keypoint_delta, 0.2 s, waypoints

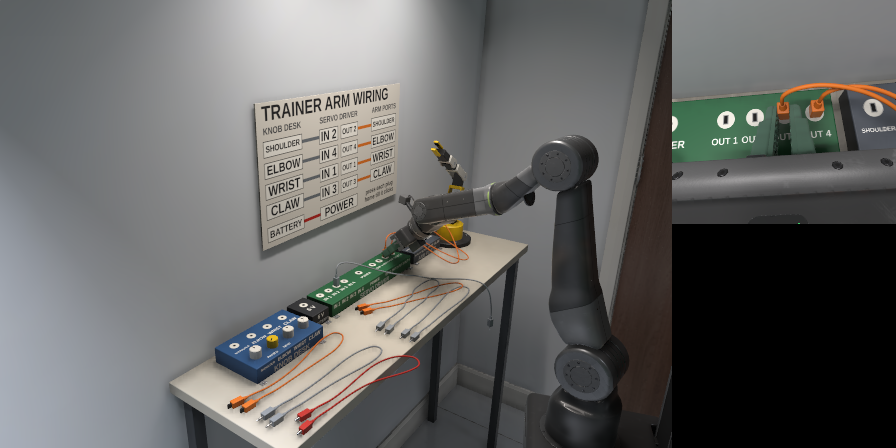R 146 587 1396, -56 71 43, 61 0 79, 11. Base. Camera 1463, 0 34 94, 100 1 0

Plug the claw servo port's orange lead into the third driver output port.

R500500500506500510493500493 B500500500
